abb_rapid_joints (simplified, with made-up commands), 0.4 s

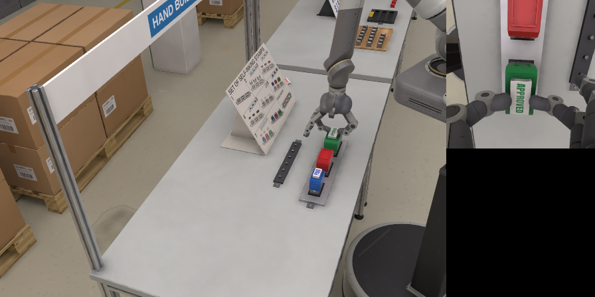R joints -31 38 9 136 -42 9 48, 330 222 948, 0 1 -100, 90 45 0, 24, tips 0 -25 156, 30 95 176, 0 22 158, -30 95 176. Torso joints 944. Base. Camera -582 1437 2028, 64 -48 -60, -64 -76 -7
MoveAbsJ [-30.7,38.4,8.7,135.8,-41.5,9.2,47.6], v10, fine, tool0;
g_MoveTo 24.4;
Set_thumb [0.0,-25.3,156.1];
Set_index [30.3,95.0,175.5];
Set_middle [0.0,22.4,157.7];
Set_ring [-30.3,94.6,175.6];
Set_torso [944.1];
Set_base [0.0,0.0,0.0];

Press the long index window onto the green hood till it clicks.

MoveAbsJ [-32.0,40.2,7.2,135.1,-41.5,7.8,48.5], v20, fine, tool0;
g_MoveTo 8.2;
Set_thumb [0.0,-9.5,150.0];
Set_index [30.3,94.3,176.1];
Set_middle [0.0,-2.3,146.7];
Set_ring [-30.3,94.6,176.6];
Set_torso [942.4];
Set_base [-0.2,0.0,0.0];
